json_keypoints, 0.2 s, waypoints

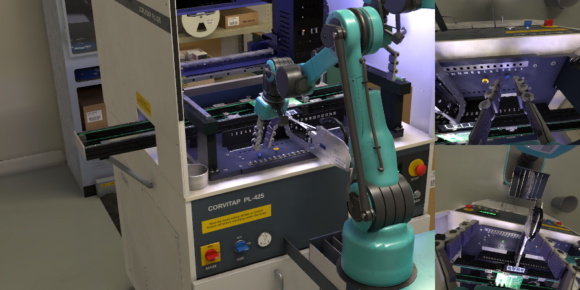R 472 -113 1131, 0 0 -100, 0 100 0, 116. L 623 154 955, 34 6 -94, -17 99 0, 27. Camera -917 921 1692, 85 -34 -40, -39 -92 -5
{"right": {"points": [472.1, -112.8, 1250.7, 471.9, -180.9, 1130.8, 472.0, -44.9, 1130.7]}, "left": {"points": [582.2, 147.4, 1067.4, 619.1, 177.6, 954.8, 626.9, 131.1, 954.8]}}

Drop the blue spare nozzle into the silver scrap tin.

{"right": {"points": [472.1, -112.7, 1250.6, 472.1, -180.8, 1130.7, 472.1, -44.8, 1130.6]}, "left": {"points": [588.6, 149.1, 1047.0, 625.6, 179.0, 934.3, 633.0, 132.5, 934.3]}}
